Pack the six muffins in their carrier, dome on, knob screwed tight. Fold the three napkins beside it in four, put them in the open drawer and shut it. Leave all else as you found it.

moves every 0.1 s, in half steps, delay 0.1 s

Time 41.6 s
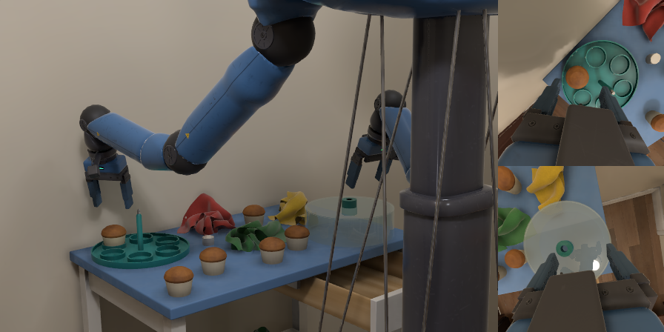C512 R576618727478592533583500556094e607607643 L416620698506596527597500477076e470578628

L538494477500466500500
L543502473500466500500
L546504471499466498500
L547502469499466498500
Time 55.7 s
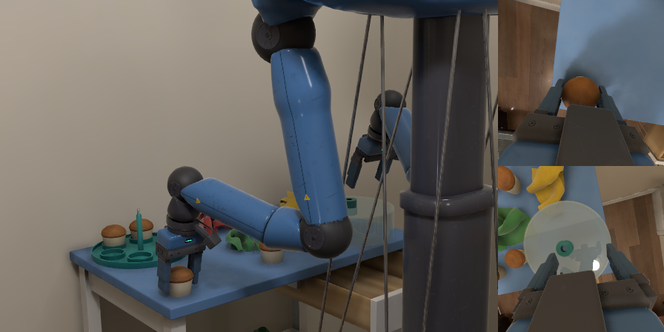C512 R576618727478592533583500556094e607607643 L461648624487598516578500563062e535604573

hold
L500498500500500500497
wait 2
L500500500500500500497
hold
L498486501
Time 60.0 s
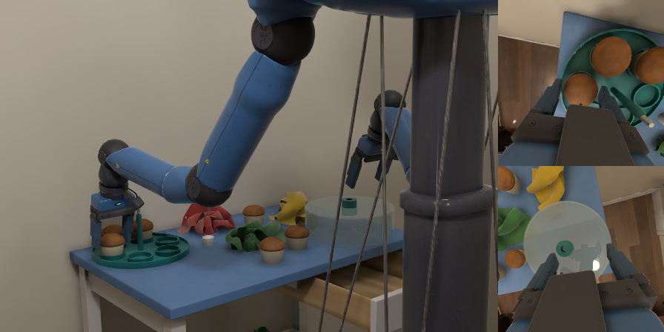C512 R576618727478592533583500556094e607607643 L415641683487597518580500560072e481591618

L511406491504504505500
L519410497504506505500
L539428514504508502500
L559450534504510502500
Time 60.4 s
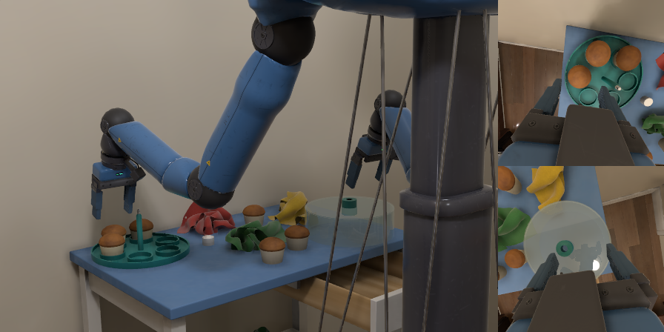C512 R576618727478592533583500556094e607607643 L418619681484596523582500557072e482592618

L572476546504512502500
L577494555504512502500
L578502556503510500500
L577504555503512500500
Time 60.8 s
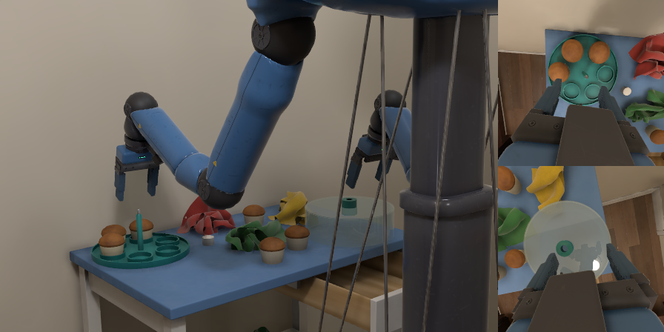C512 R576618727478592533583500556094e607607643 L434614692485595527587500550072e489593621

L577504555504512502500
L577502555504512502500
L580502555503512500500
L580502555503512500500
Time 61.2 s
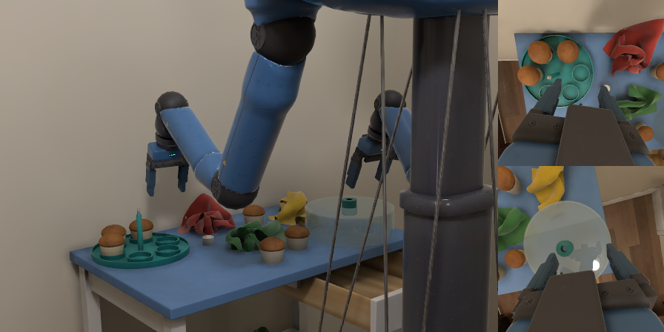C512 R576618727478592533583500556094e607607643 L452615705487594530591500541072e496594625

L577502555504510502500
L577502555504510502500
L578502556504512499500
L580502555504512499500
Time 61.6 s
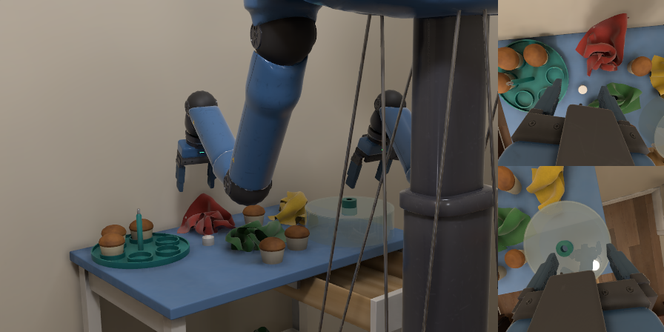C512 R576618727478592533583500556094e607607643 L469616717488594533594500534072e502593630

L579502554504512502500
L577504555504512502500
L576512556504512502500
L571522555503510500500
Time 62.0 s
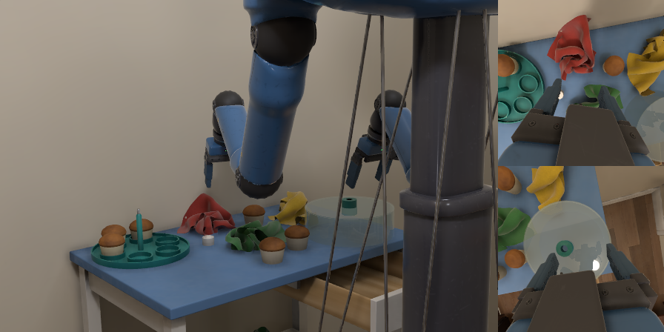C512 R576618727478592533583500556094e607607643 L487617730491592537597500525072e508590635

L563538551503510500500
L555552551502508499500
L542558543500506500500
L530556538500506500500
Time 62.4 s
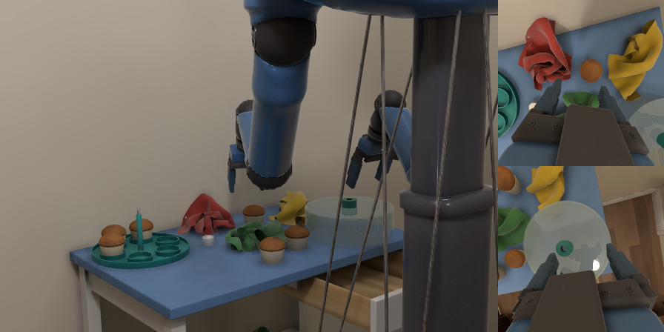C512 R576618727478592533583500556094e607607643 L500626741493592538598500519072e513586641

L515548527
L500536516
L497518508
hold
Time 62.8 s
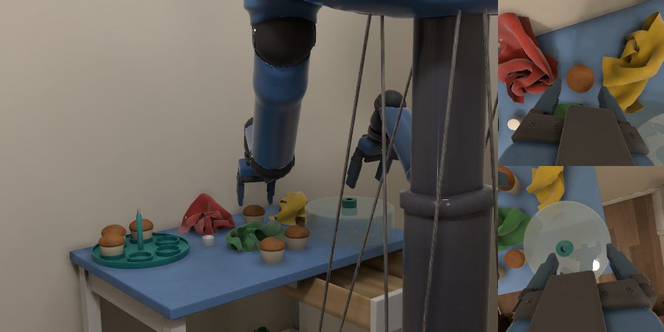C512 R576618727478592533583500556094e607607643 L503636746494592538599500517072e513583645

L499500498
hold
L500502500
L500516506
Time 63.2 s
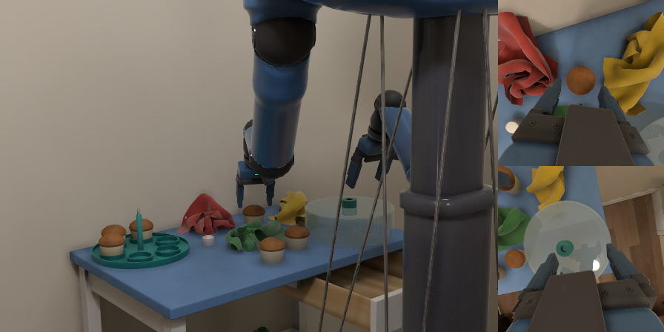C512 R576618727478592533583500556094e607607643 L503636746494592538599500517072e513583644

L498532513
L496538517
L498538515501500502500
L498532513
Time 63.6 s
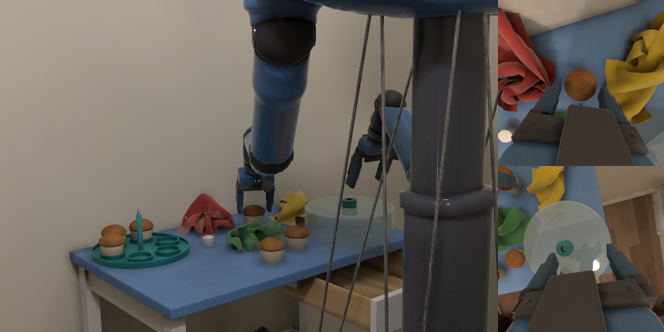C512 R576618727478592533583500556094e607607643 L502643749494592538599500517072e513579648

L498524510
L498510504
L500502500
hold
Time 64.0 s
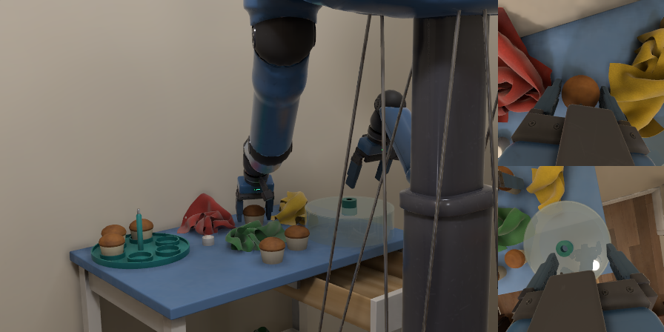C512 R576618727478592533583500556094e607607643 L502648751493592539599500517072e512577650

hold
L500500500500498500497
hold
hold
hold
